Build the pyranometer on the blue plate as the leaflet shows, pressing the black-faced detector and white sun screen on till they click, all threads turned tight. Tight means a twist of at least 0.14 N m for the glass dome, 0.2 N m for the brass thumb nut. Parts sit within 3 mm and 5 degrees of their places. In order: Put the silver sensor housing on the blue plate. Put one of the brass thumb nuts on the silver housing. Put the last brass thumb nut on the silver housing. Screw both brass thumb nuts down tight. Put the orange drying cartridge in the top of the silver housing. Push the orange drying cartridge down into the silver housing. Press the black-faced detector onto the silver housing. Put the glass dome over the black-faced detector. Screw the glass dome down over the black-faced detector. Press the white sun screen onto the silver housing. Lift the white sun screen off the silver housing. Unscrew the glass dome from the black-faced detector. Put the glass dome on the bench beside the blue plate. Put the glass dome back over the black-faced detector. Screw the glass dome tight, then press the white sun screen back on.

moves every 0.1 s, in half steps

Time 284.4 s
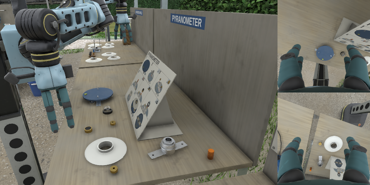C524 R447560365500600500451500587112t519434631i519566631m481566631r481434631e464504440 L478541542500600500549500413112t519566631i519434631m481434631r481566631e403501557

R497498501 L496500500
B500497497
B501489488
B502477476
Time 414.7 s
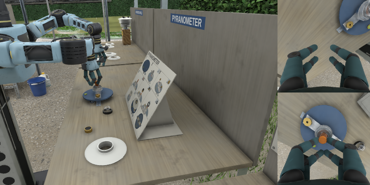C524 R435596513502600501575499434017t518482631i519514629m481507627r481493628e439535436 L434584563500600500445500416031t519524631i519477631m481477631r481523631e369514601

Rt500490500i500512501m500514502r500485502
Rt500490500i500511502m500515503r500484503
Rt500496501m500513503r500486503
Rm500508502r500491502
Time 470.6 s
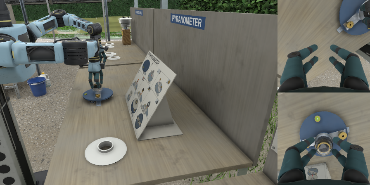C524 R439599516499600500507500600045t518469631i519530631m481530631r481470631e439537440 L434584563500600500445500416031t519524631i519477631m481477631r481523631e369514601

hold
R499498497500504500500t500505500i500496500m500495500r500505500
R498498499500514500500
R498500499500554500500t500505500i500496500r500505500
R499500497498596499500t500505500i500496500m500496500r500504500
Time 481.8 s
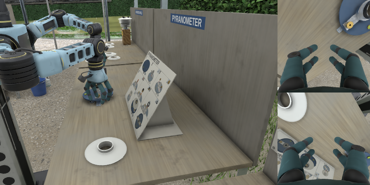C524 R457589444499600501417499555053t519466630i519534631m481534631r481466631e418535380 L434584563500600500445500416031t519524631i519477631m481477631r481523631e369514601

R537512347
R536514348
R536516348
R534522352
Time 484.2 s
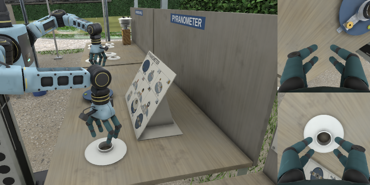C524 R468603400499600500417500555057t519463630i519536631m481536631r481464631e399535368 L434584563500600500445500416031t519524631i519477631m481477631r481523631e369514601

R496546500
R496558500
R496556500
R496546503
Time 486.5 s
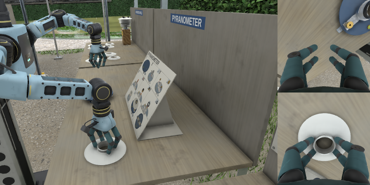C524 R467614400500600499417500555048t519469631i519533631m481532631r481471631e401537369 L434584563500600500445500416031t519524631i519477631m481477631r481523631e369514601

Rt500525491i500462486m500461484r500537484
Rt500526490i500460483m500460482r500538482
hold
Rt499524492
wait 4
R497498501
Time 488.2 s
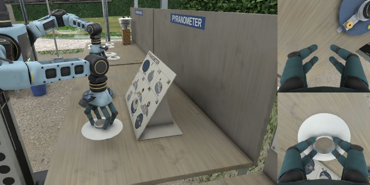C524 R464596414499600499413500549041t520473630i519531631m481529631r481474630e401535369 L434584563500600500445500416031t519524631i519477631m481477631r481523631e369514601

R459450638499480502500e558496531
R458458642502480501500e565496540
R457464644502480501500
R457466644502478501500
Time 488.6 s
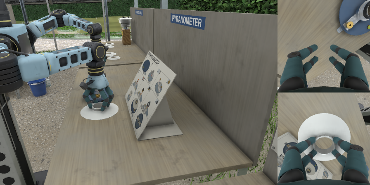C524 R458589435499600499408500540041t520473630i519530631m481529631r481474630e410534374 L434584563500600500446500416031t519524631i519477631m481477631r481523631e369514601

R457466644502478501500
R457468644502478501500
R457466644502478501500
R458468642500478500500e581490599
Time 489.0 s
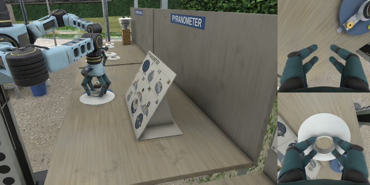C524 R452584458499600499404499529041t520473630i519530631m481529631r481474630e423534385 L434584563500600500445500416031t519524631i519477631m481477631r481523631e369514601

R458466642500478500500e574488609
R457468644502478501500e567482619
R457468644502478501500
R457470644502480501500
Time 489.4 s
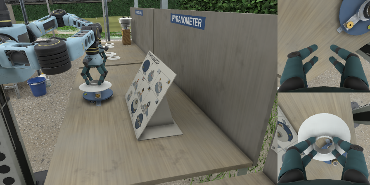C524 R446579480499600499402499517041t520473630i519530631m481529631r481474630e434532403 L434584563500600500446500416031t519524631i519477631m481477631r481523631e369514601

R458474642502482501500
R459482640502484501500
R463494627502486501500
R468508607
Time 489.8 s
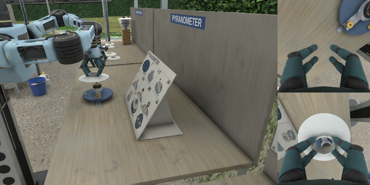C524 R440577501498600498400498509041t520473630i519530631m481529631r481474630e439530424 L434584563500600500445500416031t519524631i519477631m481477631r481523631e369514601

R476522573503494499500
R486530542503496499500
R493526519
hold
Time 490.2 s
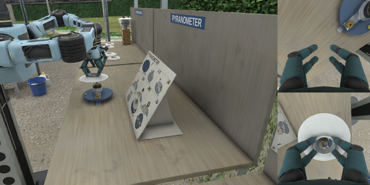C524 R438581509498600499400498507041t520473630i519530631m481529631r481474630e440531433 L434584563500600500445500416031t519524631i519477631m481477631r481523631e369514601

hold
hold
Rt499523492i501461483m501460482r501536483
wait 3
R498500495
R499500493
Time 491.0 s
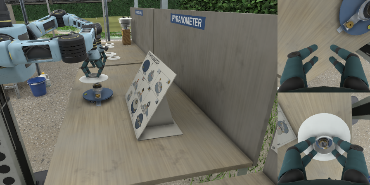C524 R438581509498600499400499506041t520473630i519530631m481529631r481474630e440532433 L434584563500600500446500416031t519524631i519477631m481477631r481523631e369514601

Ri501461482m501461481r501537483
Ri501461482m501461481r501536483
Ri501461483m501461482r501537483
Ri501461483m501461482r501537483
Ri501461483m501461482r501537483
Ri501461483m501461482r501537483
R500502504t499527490i501457478m501456477r501541478
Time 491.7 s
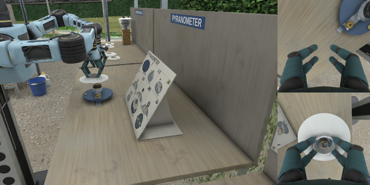C524 R438581508498600499400499507041t520473630i519530631m481529631r481474630e440532432 L434584563500600500445500416031t519524631i519477631m481477631r481523631e369514601

R499508515i501455477m501455476r501542477
R501516530t499528489i501455477m501455476r501542477
R501524538i501455477m501455476r501542477
R501530538i501455477m501455476r501542477
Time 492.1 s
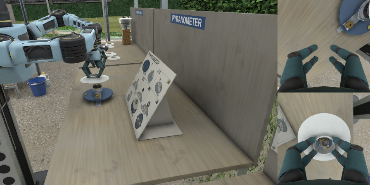C524 R439583512498600499400498507041t520473630i519530631m481528631r481474630e439532436 L434584563500600500445500416031t519524631i519477631m481477631r481523631e369514601

R500536531503500499500i501455476m501455475r501542477
R499538520i501455476m501455475r501542477
R499540511i501455476m501455475r501542477
R498540504i501455477m501455476r501542477
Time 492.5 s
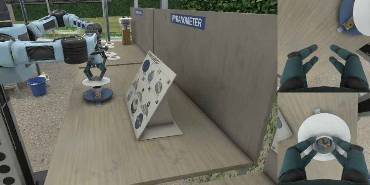C524 R439589516499600500400499507041t520473630i519530630m481528631r481474630e439535440 L434584563500600500445500416031t519524631i519477631m481477631r481523631e369514601

R498538499i501455477m501455476r501542477
R498536499i501455477m501455475r501542477
R497536496i501455476m501455475r501542477
R497530496i502455476m501455475r502542477
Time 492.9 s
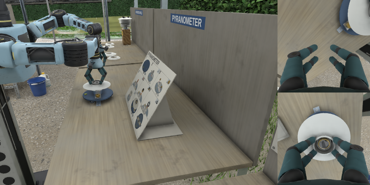C524 R439595517499600500400499507041t520473630i519530630m481528631r481474630e439538440 L434584563500600500445500416031t519524631i519477631m481477631r481523631e369514601

Ri502455476m502455475r502542477
Ri502455477m502455475r502543477
Ri502455476m502455475r502543477
Ri502455476m502455475r502542477
Ri502455476m502455475r502542477
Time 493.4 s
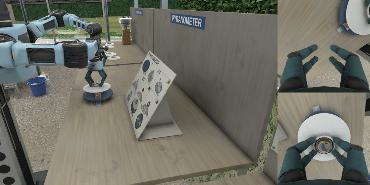C524 R439598517499600500400499507041t520473630i519530630m481528631r481474630e439539440 L434584563500600500445500416031t519524631i519477631m481477631r481523631e369514601

Ri502455476m502455475r502543477
R498502499i502455476m502455475r502543477
R498510499i502455477m502455476r502543477
R498516499i502455476m502455475r502542477
R499520497i502455476m502455475r502542477
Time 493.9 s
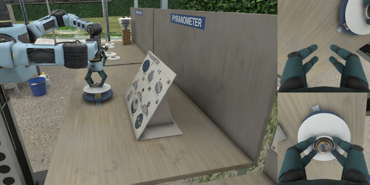C524 R439600517499600500400499507041t520473630i519530630m481528631r481474630e439540440 L434584563500600500445500416031t519524631i519477631m481477631r481523631e369514601

R499520497i502455476m502455475r502542477
R497518496i502455476m502455475r502542477
R497520496i502455477m502455476r502542478
R499524497i502455477m502455476r502542478
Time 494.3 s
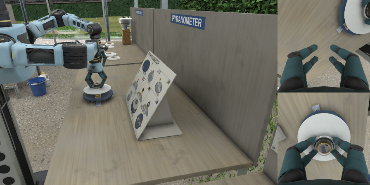C524 R439600517500600501400500507041t520473630i519530630m481528631r481474630e439540440 L434584563500600500445500416031t519524631i519477631m481477631r481523631e369514601

R497526496t499529488i500456478r500543476
R497528496
R497530496
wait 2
R497522496
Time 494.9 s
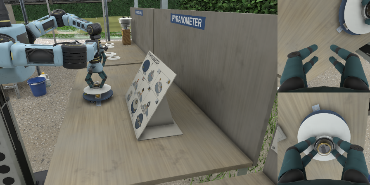C524 R439600517500600501400500507041t520473630i519530630m481528631r481474630e439540440 L434584563500600500445500416031t519524631i519477631m481477631r481523631e370514601

R497516496
R497508496
R497502496
R497498496
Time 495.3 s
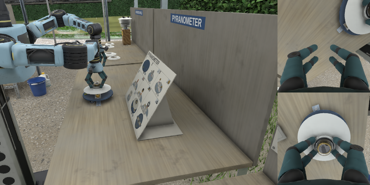C524 R439600517500600501400500507041t520473630i519530630m481528631r481474630e439540440 L434584563500600500446500416031t519524631i519477631m481477631r481523631e369514601

R497494496
hold
hold
hold
Rt499515496i500475493m500475492r500524492
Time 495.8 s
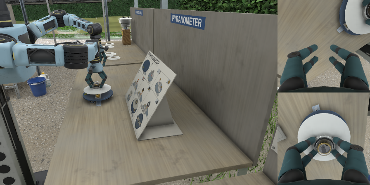C524 R439600517500600500400499507041t520473630i519530630m481528631r481474630e439540440 L434584563500600500446500416031t519524631i519477631m481477631r481523631e369514601

Rt500501500i500501500m500501500r500501500
Rt500498500i500502500m500502500r500498500
Rt500496500i500503500m500504500r500496500
Rt500494500i500505500m500505500r500493500
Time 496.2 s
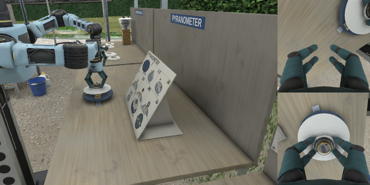C524 R439600517499600500400499506048t520469630i519533631m481532631r481470631e439540440 L434584563500600500445500416031t519524631i519477631m481477631r481523631e369514601

Rt499493500i500505500m500506500r500492500
Rt499496501i500502500m500503500
Rr500497500
R500492500
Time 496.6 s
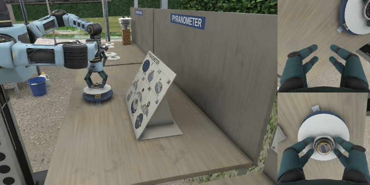C524 R439600517499600500400499507056t519464631i519537631m481536631r481464631e439540440 L434584563500600500445500416031t519524631i519477631m481477631r481523631e369514601

R498476499
R498454499
R499430497
R499408497
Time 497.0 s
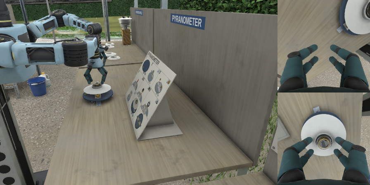C524 R439593517499600500400499507056t519464631i519536631m481536631r481464631e439537440 L434584563500600500445500416031t519524631i519477631m481477631r481523631e369514601

R499388497
R499376497
R498370499
R498374499
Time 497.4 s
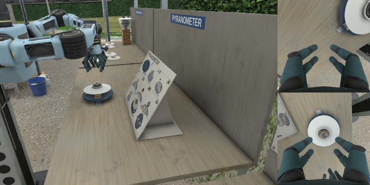C524 R439574517499600500400499507056t519464631i519536631m481536631r481464631e439529440 L434584563500600500446500416031t519524631i519477631m481477631r481523631e369514601

R498382499
R499402497498500499500e490444511
R499422497e488442510
R499446497e489452504
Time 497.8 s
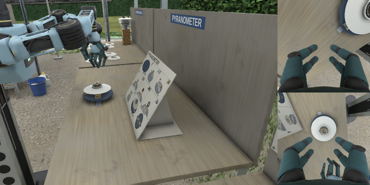C524 R439559517499600500400499507056t519464631i519536631m481536631r481464631e438521442 L434584563500600500445500416031t519524631i519477631m481477631r481523631e369514601

Re493470501
hold
hold
hold
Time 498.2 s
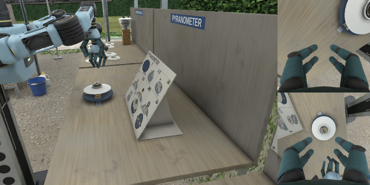C524 R439556517499600500400499507056t519464631i519536631m481536631r481464631e437517442 L434584563500600500445500416031t519524631i519477631m481477631r481523631e369514601

R499498484500502500500r500501500 L501500480t500506500i500493500m500493500r500507500
R500498469500508500500t500506499i500490499m500490499r500510499 L501500461t500516500i500484500m500484500r500516500
R500498445500516500500t500502500i500497500m500498500r500503500 L504498428
R503500426500524500500t500509498i500487498m500487498r500513498 L508494402t500509500i500490500
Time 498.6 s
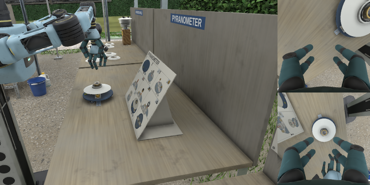C524 R439556512499600500401499511048t519467631i519531631m481531631r481469630e437517439 L435584557500600500446500416058t519538631i519464631m481464631r481536631e372513600

R503500408500534500500t500499501i500502501m500502501r500498501 L510488378
R503500397500542500500t500498501r500496501 L512484366e571476432
R502500392500550500500t500496501i500506501m500506501 L512480357
R502498387499554502500 L510480356
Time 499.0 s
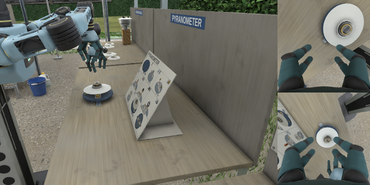C524 R440556497500600501406499533050t519467631i519533631m481532631r481467631e438518424 L437582537500600501446501416062t519539631i519461631m481461631r481539631e382510591

R502498387497554501500 L509486367
R502498390497552501500 L508496384
R501500398497546501500 L505514411
R502500410497538501500 L502534436
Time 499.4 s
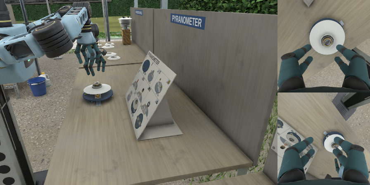C524 R441556480499600501418499557051t519466631i519533631m481533631r481467631e434519408 L438582519500600501446501416062t519539631i519461631m481461631r481539631e391509579

R500498427497528501500 L500546464
R500498445497518501500 L500548482
R499498466498510499500 L498536495
hold
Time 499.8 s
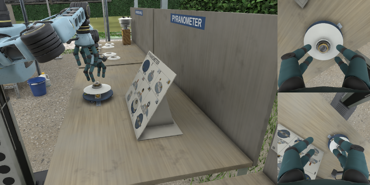C524 R441556472499600500424499565051t519466631i519533631m481533631r481467631e431520399 L439589516500600500446500416062t519539631i519461631m481461631r481539631e395512575

R496498494500502500500
L496502503500500500500
hold
R497500501
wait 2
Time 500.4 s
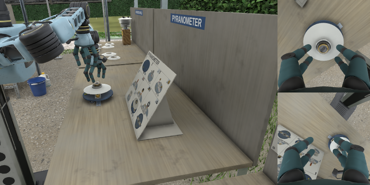C524 R441556471499600500424499566051t519466631i519533631m481533631r481467631e430520398 L438589516500600500446500416062t519539631i519461631m481461631r481539631e395512575

R496500503
R497500505
hold
hold
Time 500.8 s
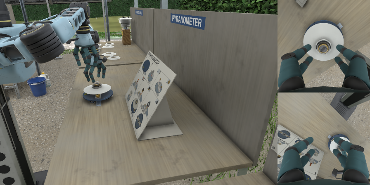C524 R441556472499600500424499565051t519466631i519533631m481533631r481467631e430520398 L438589516500600500446500416062t519539631i519461631m481461631r481539631e395512575

R497498501
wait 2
L496512503
L496526503
L496544505
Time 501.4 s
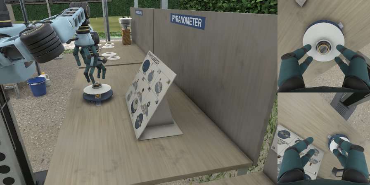C524 R441556471499600500424499565051t519466631i519533631m481533631r481467631e430520398 L438592516500600500446500416062t519539631i519461631m481461631r481539631e395513575

L496554503
L496554503e510520494
L496546503
L497528501
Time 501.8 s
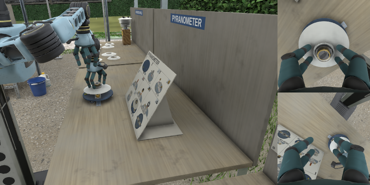C524 R441556471499600500424499565051t519466631i519533631m481533631r481467631e430520398 L438600517500600500446500416062t519539631i519461631m481461631r481539631e396516574

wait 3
L497500501
hold
Lt500495500i500505500m500505500r500495500
hold
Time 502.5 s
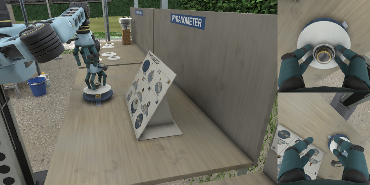C524 R441556471499600500424499565051t519466631i519533631m481533631r481467631e430520398 L438601517500600500446500416060t519538631i519462631m481462631r481538631e397517574

Lt500495500i500505500m500505500r500495500
Lt500495500i500505500m500505500r500495500
Lt500495500i500505500m500505500r500495500
Lt500495500i500505500m500505500r500495500
Lt500495500i500505500m500505500r500495500
Lt500495500i500505500m500505500r500495500
Lt500501500i500505500m500506500r500495500
Lt500501500i500501500r500495500
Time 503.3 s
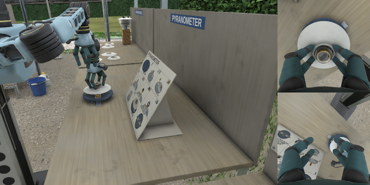C524 R441556471499600500424499565051t519466631i519533631m481533631r481467631e430520398 L438600517500600500446500416047t519532631i519469631m481469632r481532632e397517574

Lm500501500r500494500
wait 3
Lt500485496i500523493m500524493r500476493
Lt500470489i500544480m500545479r500456479
Lt500461481i500555463m500555463r500445462
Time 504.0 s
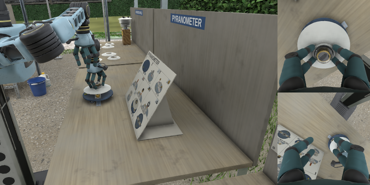C524 R441556471499600500424499565051t519466631i519533631m481533631r481467631e430520399 L438600517500600500446500416041t519528630i519471631m481472631r481528631e397517574

hold
hold
Lt499464483i500553464r500447464
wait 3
L497502501
hold
L497500501
L497496501
L497494501
L497492501
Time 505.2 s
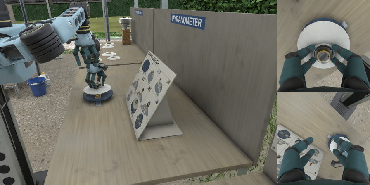C524 R441556471499600500424499565051t519466631i519533631m481533631r481467631e430520398 L438600517500600501446500416040t520527629i519472631m481472631r481528631e397517574

L497488501
L497486501
L497482501
L497480501
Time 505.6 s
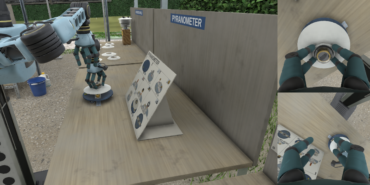C524 R441556471499600500424499565051t519466631i519533631m481533631r481467631e430520398 L438600517500600501446500416040t520527629i519472631m481473631r481528631e397516574

L497476501
L497488501
L499492502
L499492502
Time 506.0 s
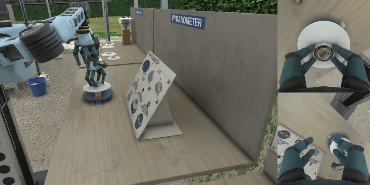C524 R441556471499600500424499565051t519466631i519533631m481533631r481467631e430520398 L438597517500600500446500416040t520527629i519472631m481473631r481528631e396515575

L497492501
hold
hold
hold
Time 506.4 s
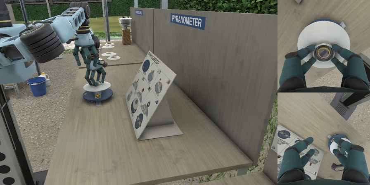C524 R441556471499600500424499565051t519466631i519533631m481533631r481467631e430520398 L438596517500600500446500416040t520527629i519472631m481473631r481528631e396515575

hold
L497480501t498468485i500550469m500549469r500450469
L497458501t498470488i500547474m500546473r500453473
L496430503t498472489i500545476m500544476r500455476
L496416507t499473490i500543478m500543478r500457478
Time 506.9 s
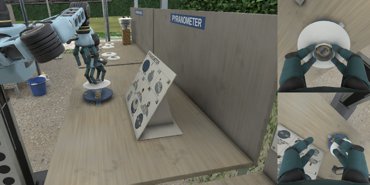C524 R441556471499600500424499565051t519466631i519533631m481533631r481467631e430520398 L438591517500600500445500416040t520528630i519472631m481472631r481528631e395513575

L491418522t499474490i500542479m500541479r500458479
L483432543t499475491i500541480m500541480r500459480
L474456576i500540481m500540480e450480556
L464476605m500539481r500460481
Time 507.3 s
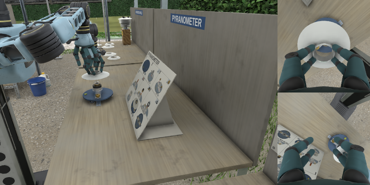C524 R441556471499600500424499565051t519466631i519533631m481533631r481467631e430520398 L437580522500600500446500416040t520528630i519472631m481472631r481528631e390508580

L457492630t499476492i500539482
L450502643m500539482r500461482
L450506649
L449506651e395524582
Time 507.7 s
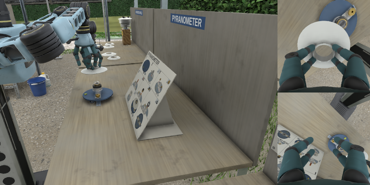C524 R441556472499600500424499565051t519466631i519533631m481533631r481467631e430520398 L430580543501600500445500416040t520528630i519472631m481472631r481528631e376510595

L450504643e394524571
L454500631
L462496606
L471494582
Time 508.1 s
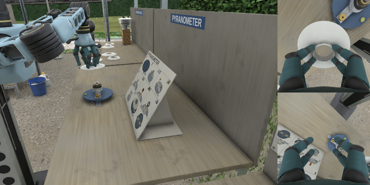C524 R441556472499600500424499565051t519466631i519533631m481533631r481467631e430520398 L424580563501600499445500416040t520528630i519472631m481472631r481528631e360514605

L482496551
hold
hold
hold
